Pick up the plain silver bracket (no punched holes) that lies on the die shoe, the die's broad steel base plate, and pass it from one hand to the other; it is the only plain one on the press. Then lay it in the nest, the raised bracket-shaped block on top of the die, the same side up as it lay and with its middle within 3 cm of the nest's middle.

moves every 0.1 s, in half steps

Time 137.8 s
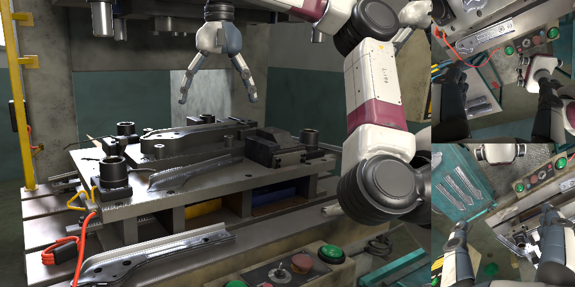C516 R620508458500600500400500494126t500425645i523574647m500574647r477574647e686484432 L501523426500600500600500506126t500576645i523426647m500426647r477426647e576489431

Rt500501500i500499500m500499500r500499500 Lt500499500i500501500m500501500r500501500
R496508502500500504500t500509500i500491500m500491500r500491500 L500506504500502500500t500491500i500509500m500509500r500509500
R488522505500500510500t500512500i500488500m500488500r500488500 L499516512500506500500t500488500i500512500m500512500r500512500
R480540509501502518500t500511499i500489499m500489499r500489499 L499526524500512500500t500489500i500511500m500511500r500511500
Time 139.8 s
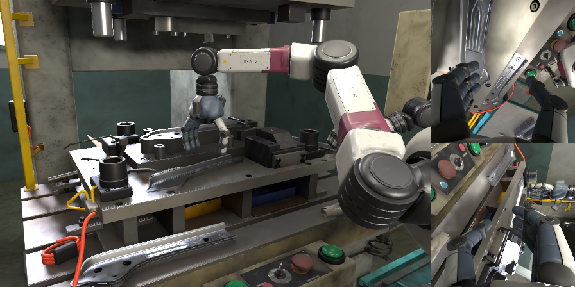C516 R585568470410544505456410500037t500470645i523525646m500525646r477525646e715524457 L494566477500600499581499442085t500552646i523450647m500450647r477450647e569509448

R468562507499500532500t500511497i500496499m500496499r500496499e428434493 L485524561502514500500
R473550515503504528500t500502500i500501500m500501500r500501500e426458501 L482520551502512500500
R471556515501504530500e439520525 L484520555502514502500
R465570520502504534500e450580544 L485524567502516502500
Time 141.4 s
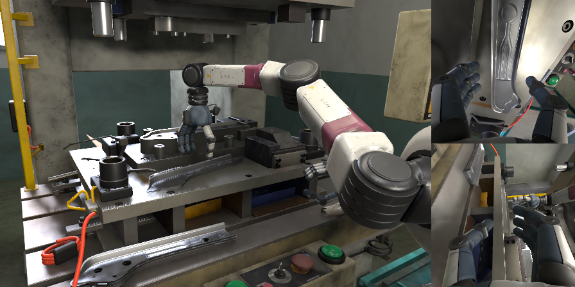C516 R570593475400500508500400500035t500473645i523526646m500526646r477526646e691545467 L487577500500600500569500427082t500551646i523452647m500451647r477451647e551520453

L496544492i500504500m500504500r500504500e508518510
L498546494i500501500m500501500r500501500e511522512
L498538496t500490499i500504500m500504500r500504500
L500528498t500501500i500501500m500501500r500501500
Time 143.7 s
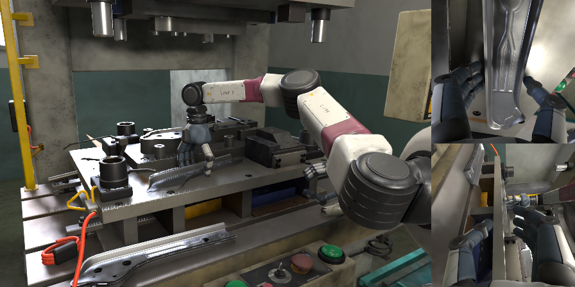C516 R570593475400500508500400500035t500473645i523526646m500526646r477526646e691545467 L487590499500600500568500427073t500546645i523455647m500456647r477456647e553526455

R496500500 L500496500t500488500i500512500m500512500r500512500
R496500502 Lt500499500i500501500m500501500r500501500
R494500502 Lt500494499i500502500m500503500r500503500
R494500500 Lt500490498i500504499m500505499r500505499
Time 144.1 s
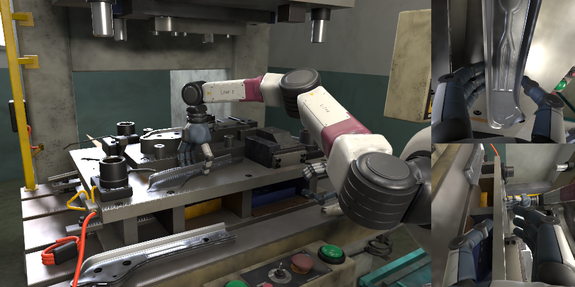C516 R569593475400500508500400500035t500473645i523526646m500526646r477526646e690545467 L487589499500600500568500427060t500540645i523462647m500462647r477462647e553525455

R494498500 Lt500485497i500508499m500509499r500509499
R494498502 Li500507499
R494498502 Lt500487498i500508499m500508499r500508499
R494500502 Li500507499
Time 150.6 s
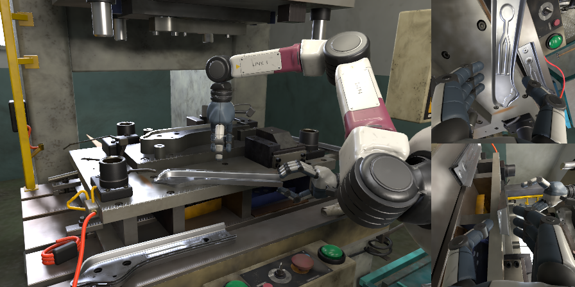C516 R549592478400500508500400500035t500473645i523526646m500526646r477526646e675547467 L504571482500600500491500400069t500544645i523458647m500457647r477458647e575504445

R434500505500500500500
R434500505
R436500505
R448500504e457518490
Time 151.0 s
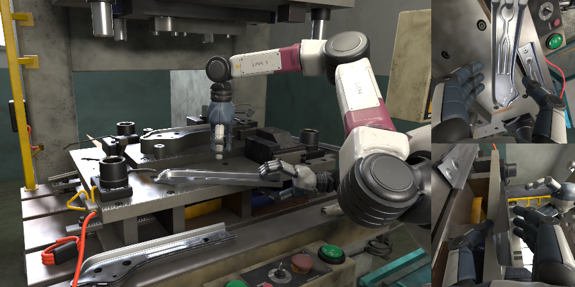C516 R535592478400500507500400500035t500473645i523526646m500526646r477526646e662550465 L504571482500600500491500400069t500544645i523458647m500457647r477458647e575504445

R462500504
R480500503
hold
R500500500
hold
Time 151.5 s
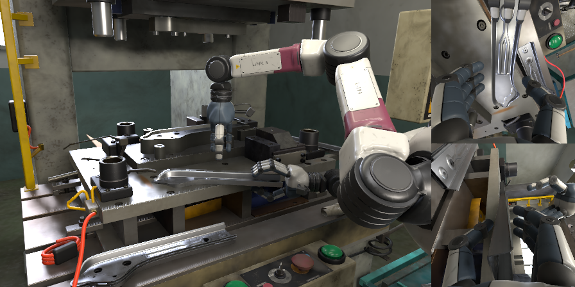C516 R532592479400500508500400500035t500473645i523526646m500526646r477526646e658552463 L504571482500600500491500400069t500544645i523458647m500457647r477458647e575504445

R500500500
hold
Rt500504500i500496500m500496500r500496500 L500500498502500500500t500492500i500508500m500508500r500508500
L500500492508500500500t500488500i500512500m500512500r500512500
Rt500504500i500496500m500496500r500496500 L501500486516500499500t500488500i500512500m500512500r500512500
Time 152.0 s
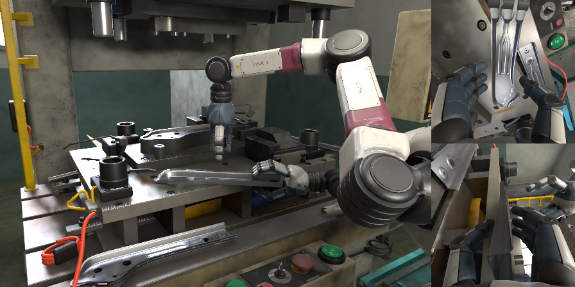C516 R532592479400500508500400500030t500476645i523523646m500523646r477523646e658552463 L504571481500600504492504400054t500537645i523466647m500465647r477465647e575503444

Rt500504500i500496500m500496500r500496500 L501500482522500497500t500488500i500512500m500512500r500512500
Rt500504500i500496500m500496500r500496500 L503500478526500497500t500488500i500511500m500511500r500507500
Rt500504500i500496500m500496500r500496500 L503502476530500497500t500493499i500503499m500504499r500504499
Rt500504500i500496500m500496500r500496500 L503500474532500499500t500497500i500503500m500504500r500504500e504462464
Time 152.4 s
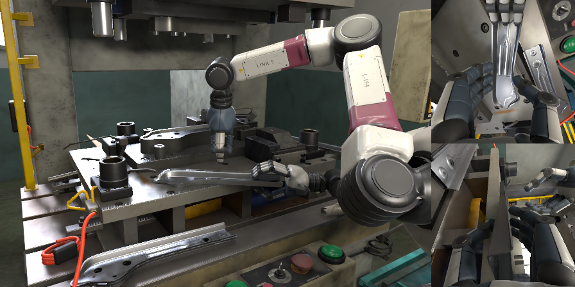C516 R532592479400500508500400500022t500479645i523519646m500519646r477519646e658552463 L505571477502598522492522403034t500527645i523476647m500475647r477474647e576496438

R500500500t500504500i500496500m500496500r500496500 L501500472534500498500t500496499i500503500m500503499r500504499e498464464
Rt500504500i500496500m500496500r500496500 L501500474534498496500t500488497i500507499m500507499r500507499
Rt500504500i500496500m500496500r500496500 L503502474532498497500t500497500i500501500m500502500r500502500e484468467
Rt500502500i500496500m500496500r500496500 L503502474532500497500t500493498i500503499m500504499r500505499e487478477
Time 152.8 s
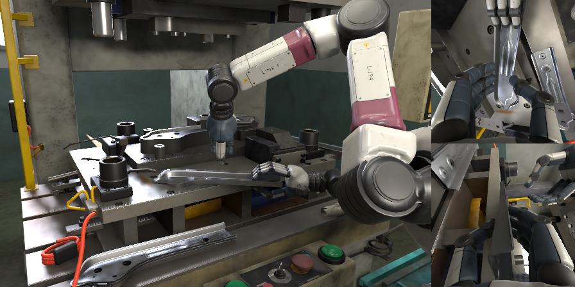C516 R532592479400500508500400500014t500483645i523514646m500514646r477514646e658552463 L505571471503588548493548413023t500520644i523479646m500480646r477479646e575489430

Rt500499500i500495500m500496500r500496500 L501502472532500497500t500504501i500498500m500498500r500499500e485488489
Ri500501500m500496500r500496500 L501504476530500497500e484496497
Ri500501500m500496500r500495500 L501502480528500497500e484500503
Rm500496500r500495500 L501500482522500499500e486506509
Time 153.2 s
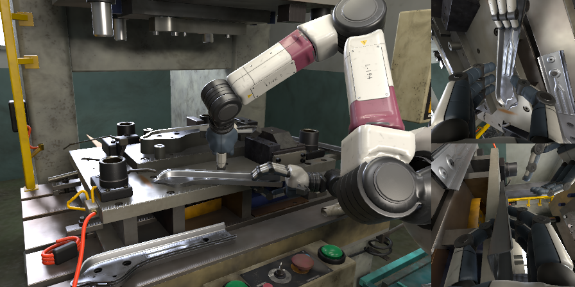C516 R532592479400500508500400500010t500481645i523514647m500509646r477510647e658552463 L506571466505575566494566425027t500523644i523478646m500478646r477479646e572487429

Rm500495500r500494500 L501500488516500499500e488506509
Rm500495500r500494500 L502502494510500500500e490506506
Rt500507498i500496499m500498499r500496498 L500502498e494504504
Rt500513495i500493497m500497497r500495496
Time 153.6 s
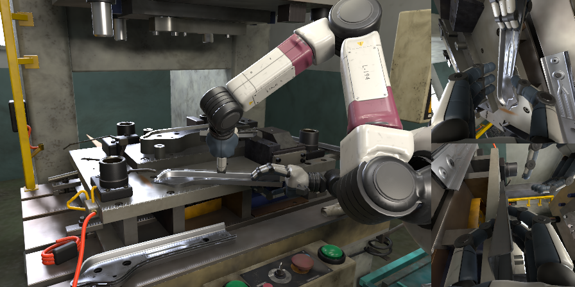C516 R532592479400500508500400500004t500483645i523514647m500505646r477507647e658552463 L506571465505571570494571429028t500524645i523478646m500478646r477478646e570488430

Rt500516493i500490496m500495496r500493495
Rm500496498
R500498500500500504500t500517493i500489496m500496499r500492497
R502496500500500510500t500518491i500487495m500496498
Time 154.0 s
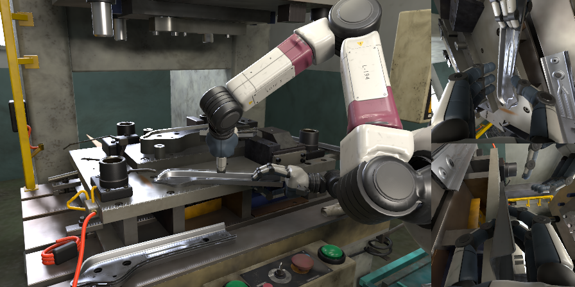C516 R532592479400498507502400500000t500485644i523513646m500501643r477506645e658553463 L506571465505571570494570429028t500524645i523478646m500478646r477478646e570488430

R504492500503502516500t500519491r500491496
R506488500503502520500t500517492r500492496
R506486500503500524500t500513495i500490496m500499500r500494497
R506484500503500528500t500515494i500489496m500498500r500492497
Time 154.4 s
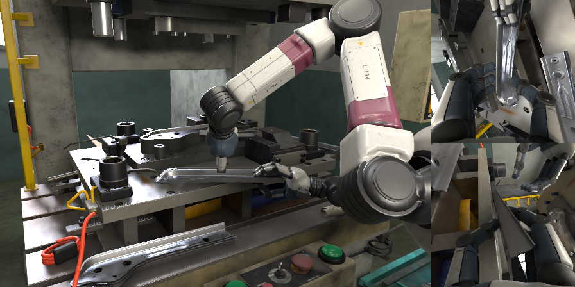C516 R533590479402483508517401499000t500486643i523513646m500501643r477506646e658558463 L506571465505571570494570429028t500524645i523478646m500478646r477478646e570488430

R510478498503500528500t500516493i500487495m500496499r500491496
R514466497503500526500t500518492i500487495m500494497r500489495
R516458497501500524500t500519491
R514466497501500522500
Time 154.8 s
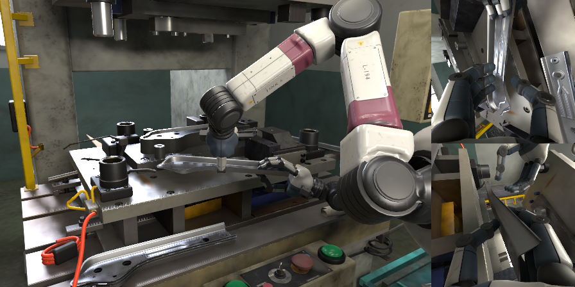C516 R535584479405469508531405497000t500486643i523511646m500500643r477506646e659562463 L506571465505571570494570429028t500524645i523478646m500478646r477478646e570488430

R508476498
R504488500500500508500
hold
R500498500
hold
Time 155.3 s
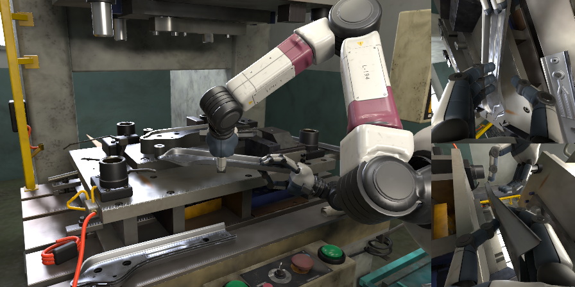C516 R537581479407464508536407497000t500486643i523511646m500500643r477506646e660563463 L506571465505571570494570429028t500524645i523478646m500478646r477478646e570488430

R500498500500500506500 L502500502502500502500
Re500512500 L504498504506500506500e512510509
L507502512506502510500e521524523
R500498500m500494496 L507512524506502510500e521530531
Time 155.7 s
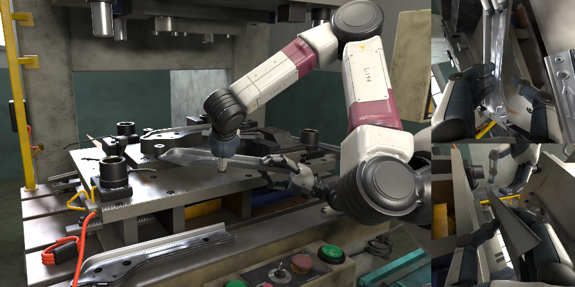C516 R537581479407464508536407497000t500486643i523511646m500500643r477506646e660564464 L506571468502569573490572432028t500524645i523478646m500478646r477478646e573490432

L505520528e509524526
L503522524502500502500
L501516518
hold
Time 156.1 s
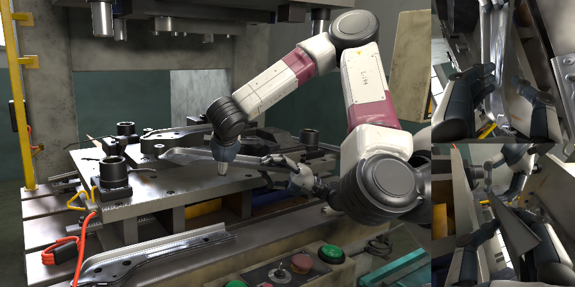C516 R537581479407464508536407497000t500486643i523511646m500500643r477506646e659563463 L507575472501568574489573433028t500524645i523478646m500478646r477478646e574494436

L500502502
hold
hold
Lt500496500i500504500m500504500r500504500
hold
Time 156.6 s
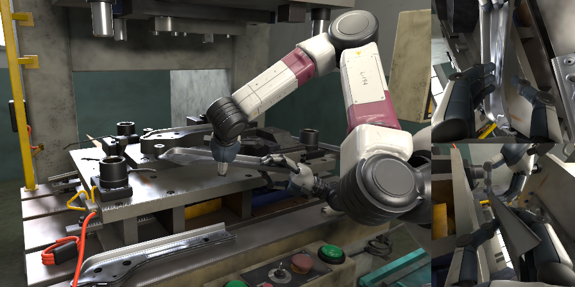C516 R537581479407464508536407497000t500486643i523511646m500500643r477506646e659563463 L507575472501568574489573433027t500523645i523478646m500479646r477479646e574494437

Lt500496500
Lt500496500i500504500m500504500r500504500
Lt500496500i500504500m500504500r500504500
Rt500518492m500493496r500490496 Lt500496500m500504500r500504500
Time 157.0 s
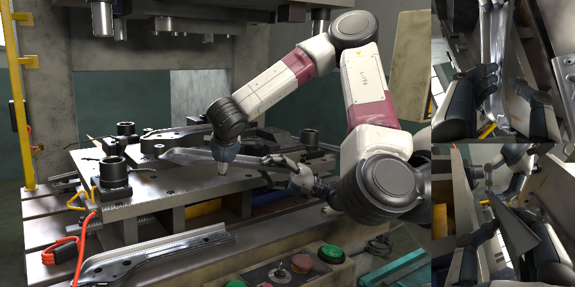C516 R537581479407464508536407497000t500486643i523511646m500500643r477506646e659563463 L507575472501568574489573433017t500518644i523483646m500484646r477484646e574494437

Lt500496500i500504500m500504500r500504500
Lt500496500i500504500m500504500r500504500
Lt500496500m500504500r500504500
Lt500496500i500504500m500504500r500504500
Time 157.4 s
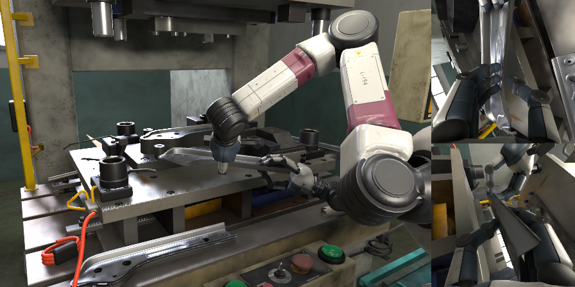C516 R537581479407464508536407497000t500485643i523511646m500500643r477506647e659563463 L507575472501568574489573433007t500513644i523488646m500489646r477489646e574494437

Lt500496500i500504500m500504500r500504500
Lt500496500i500504500m500504500r500504500
Lt500496500i500499500m500505500r500504500
R500496500500500506500 Lt500496500m500499500r500505500
Lt500496500m500499500r500501500
Lt500494497i500505499m500505498r500504498
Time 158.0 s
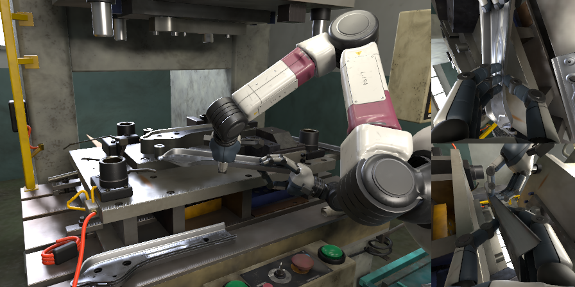C516 R537581479407463507537407497000t500485643i523511646m500500643r477506647e659564463 L507575472501568574489573433000t500508645i523489646m500491647r477492647e574494437

Lt500487493i500510497m500511496r500509496
Lt500481488i500513495m500515493r500513493
Lm500513494
Rm500492495 Lt500481489m500514494r500513494
Lt500482490
Li500511495
Lm500513494
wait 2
R500500500500500500500t500509497i500495498m500496498r500495498
Rt500499500i500499500m500499500r500499500
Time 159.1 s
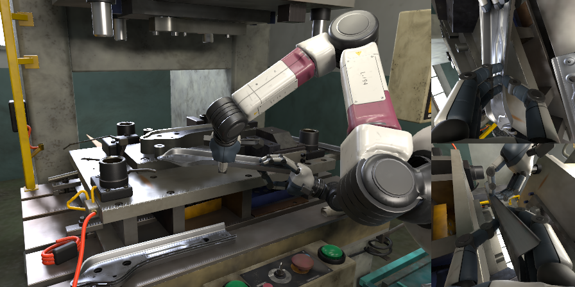C516 R536581479407464507536407497000t500485643i523511646m500500643r477506647e659563463 L507575472501568573489573433000t500506643i523491646m500493646r477494646e574495437

Rt500498500i500501500m500501500r500502500
Rt500498500i500503500m500503500r500503500
Rt500497500i500504500m500504500r500505500
Rt500492501i500509500m500514502r500514500
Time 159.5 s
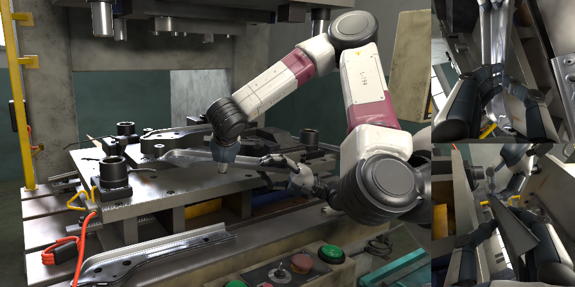C516 R537581479407464507536407497003t500482644i523513646m500502643r477508647e659563463 L507576472501568573489573433000t500507644i523491646m500493646r477494646e574495437

Rt500481500i500513499m500523502r500522499
Rt500479500i500516499m500521502
Rt500485500i500512500m500517502r500513500
Rt500497500i500506500r500505500
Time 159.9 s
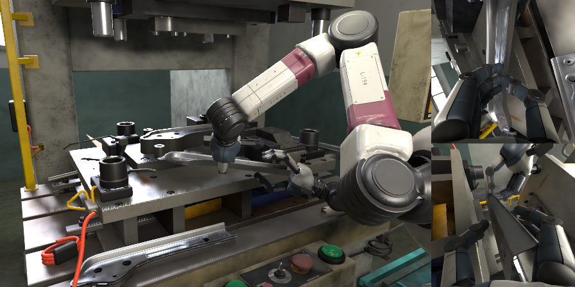C516 R536581479407463507537407497044t500463644i523529646m500525646r477529646e659564463 L507576472501568573489573432000t500507644i523491646m500493647r477494647e574495437

Rt500505501i500501501
hold
hold
Rt500502500m500501500
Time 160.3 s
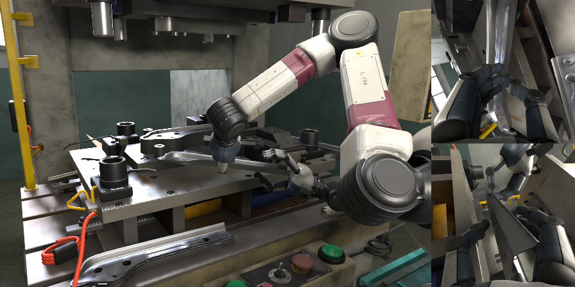C516 R536581479407463507537407497045t500467645i523530647m500529647r477530646e659564463 L507576472501568573489573432000t500507644i523491646m500493647r477494647e574495437

hold
hold
R510498498500500496500
R524500497500500490500
R540500496499500484500e551470518
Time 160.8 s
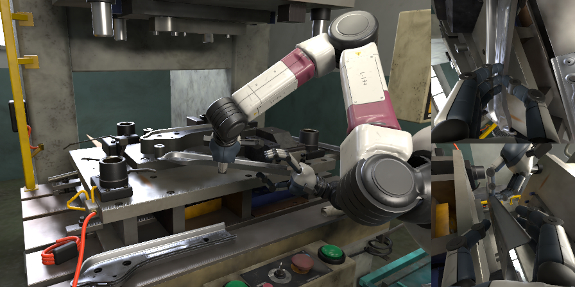C516 R539581478406466508534406497045t500468645i523530647m500530647r477530646e662561464 L507576472501568573489573433000t500507644i523491646m500493647r477494647e574495437

R552502496499500480500
R568502495499500480500
R584502494499500484500
R590504492500500490500
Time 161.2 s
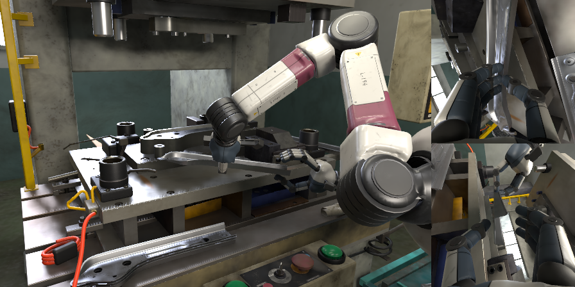C516 R553582477402480508520402498045t500468645i523530647m500530647r477530646e677552467 L507576472501568573489573433000t500507644i523491646m500493647r477494647e574495437

R588506494
R574506495e566492499
R554502496e550498498
R532502495500498500500
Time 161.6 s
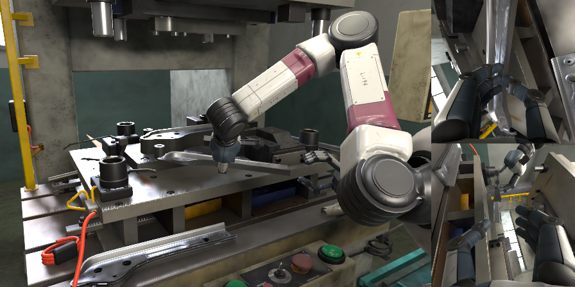C516 R568583476402481509518402498045t500468645i523530647m500530647r477530646e691549468 L507576472501568573489573433000t500507644i523491646m500493647r477494647e574495437

R514502497
hold
hold
hold
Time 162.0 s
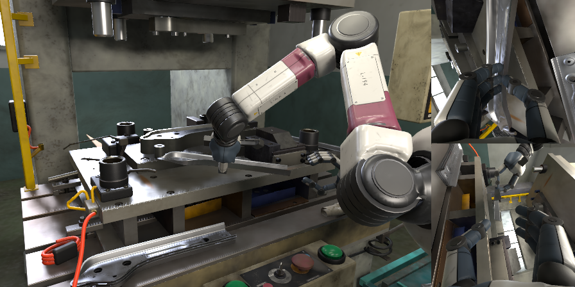C516 R570584476402482508518402498045t500468645i523530647m500530647r477530646e693549467 L507576472501568573489573433000t500507644i523491646m500493647r477494647e574495437

L498478506502498500500
L497458514502496500500
L495434524502492498500
L492418534502488498500t500483490i500512495m500514493r500514493
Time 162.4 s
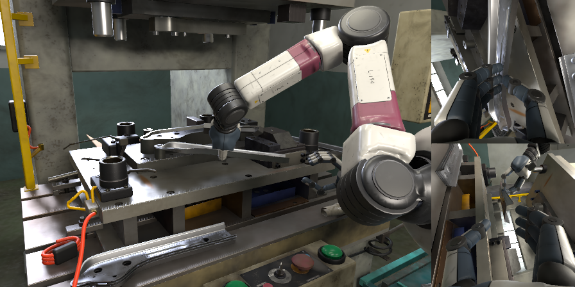C516 R570583476402482508518402498045t500468645i523530647m500530647r477530646e693549467 L506566476498568574493573432000t500507644i523491646m500492647r477494647e577493434

L486416553502484498500e525476467
L485428571500480496500e510472463
L482454589502476496500e499486482
L481476601502472496500e501512514
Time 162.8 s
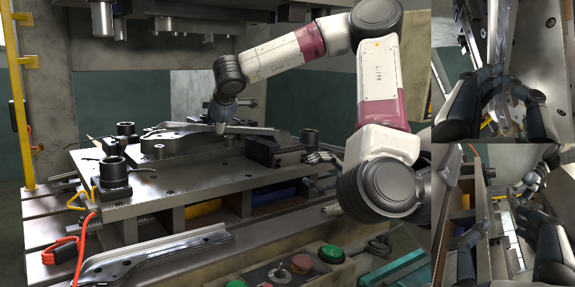C516 R570584476402482508518402498045t500468645i523530647m500530647r477530646e693549468 L502554493489568572505573432000t500507643i523492646m500493647r477494646e581489429

L479492607502470496500
L481496607502470496500
L481498605502470496500
L479498607502470496500
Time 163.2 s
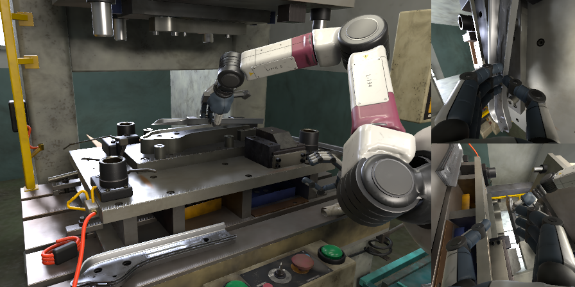C516 R570584476402482508518402498045t500468645i523530647m500530647r477530646e693549467 L497553516476569568522572434000t500507643i523492646m500493647r477494646e580497437

L479500607502472496500
L477500605504472496500
L472508597504478498500
L470516587502484498500
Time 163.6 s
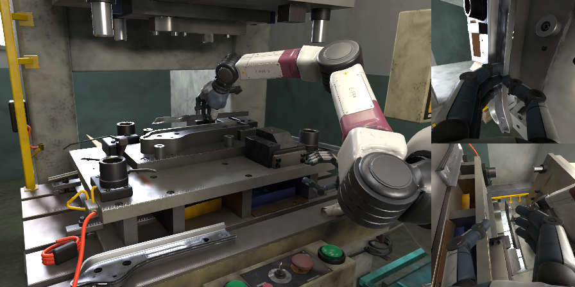C516 R570583476402482508518402498045t500468645i523530647m500530647r477530646e693549467 L491554537466570563536571440000t500507643i523492646m500493647r477494646e573509448

L465526574e442566539
L467530558
L475534533
L489530513
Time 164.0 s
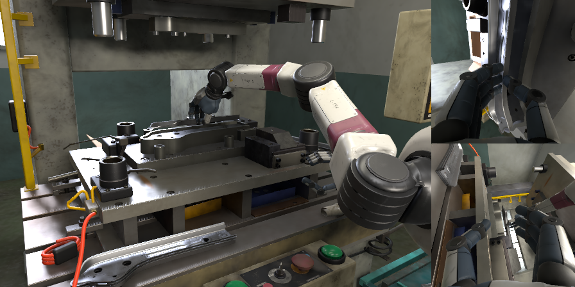C516 R570584476402482508518402498045t500468645i523530647m500530647r477530646e693549467 L486560548465570562538571440000t500507643i523492646m500493647r477495646e562521454

L498518500502500502500
L500506498
hold
Lt500482491
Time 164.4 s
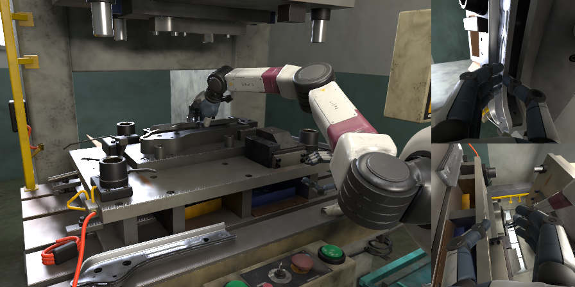C516 R570584476402482508518402498045t500468645i523530647m500530647r477530646e693549467 L485563548465570562537571441000t500508643i523492646m500493647r477495646e561522455

hold
L500498500504500502500
L498502502506502502500
L500504504508502502500
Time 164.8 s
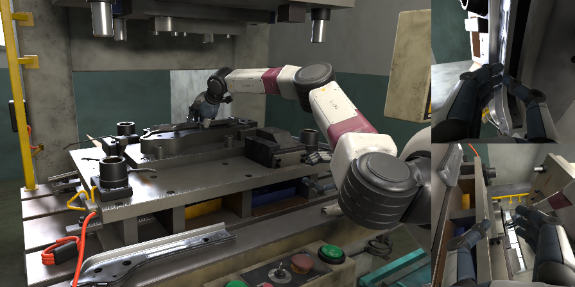C516 R570584476402482508518402498045t500468645i523530647m500530647r477530646e693549467 L485564549465568564536573442000t500508644i523492646m500493647r477495646e562522455

L500504502
L502506500504500502500
L502506500
L500508500
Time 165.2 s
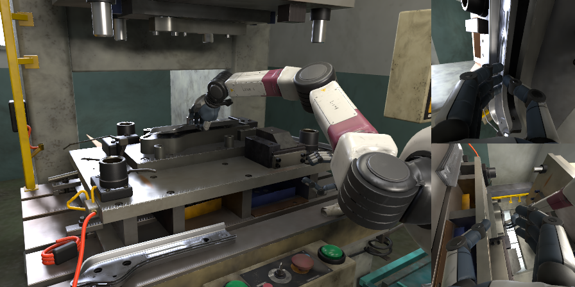C516 R570584476402482508518402498045t500468645i523530647m500530647r477530646e693549468 L485566549465566566536575444000t500508644i523492646m500493647r477495646e562522455

L500508500
L500508498
L500508498
L500508500
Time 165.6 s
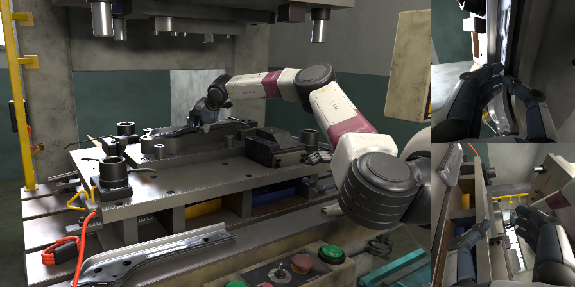C516 R570583476402482508518402498045t500468645i523530647m500530647r477530646e693549467 L485568549465566566536575444000t500508644i523492646m500493646r477495646e562522455

hold
L500498500t500483492
hold
hold
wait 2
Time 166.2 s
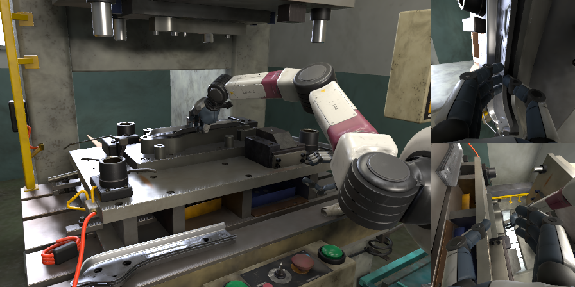C516 R570584476402482508518402498045t500468645i523530647m500530647r477530646e693549467 L485568549465566566536575444000t500508644i523492646m500493646r477495646e562522455

hold
Lt500499500i500494499m500494499r500494500
Lt500499500
Lt500499500i500494499m500494499r500494499
Lt500499500i500494499m500494499r500494499
